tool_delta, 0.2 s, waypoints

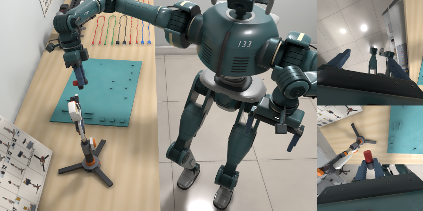R -281 717 833, 14 95 -29, -2 29 96, 20. L 311 672 532, 0 100 0, -85 0 53, 110. Base. Camera 1025, 0 71 70, 100 0 0

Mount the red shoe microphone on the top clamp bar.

R499439473488500492480 L500500500500500500500 B500500500
